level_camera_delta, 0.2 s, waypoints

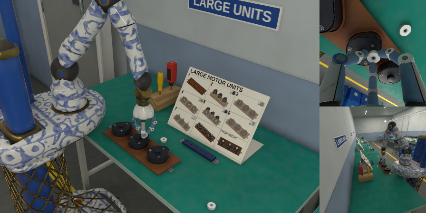R -63 795 1105, 0 100 0, 87 0 -50, 25, tips 0 -19 146, 18 11 146, -18 11 146. Base. Camera 871, 0 51 86, 100 -1 0

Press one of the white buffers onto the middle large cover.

R498503514500501500486t500503499i497499499m504498499 B500500500
